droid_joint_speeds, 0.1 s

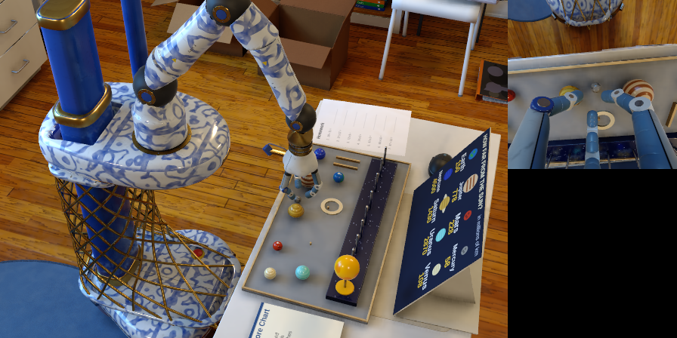R joints 1 31 -1 122 2 25 -56, 466 -6 64, 1 1 -100, 60 80 1, 32, tips 0 -24 147, 21 12 147, -20 12 147. Torso joints 518. Camera 782 -1259 1378, -24 68 -69, 95 31 -3

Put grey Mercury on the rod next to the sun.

[-0.05, 0.09, 0.01, 0.04, 0.00, -0.14, 0.05, 0.77, 0.000, 0.000, 0.000, 0.000, 0.000, 0.000, 0.000, 0.000, 0.000, 0.000]
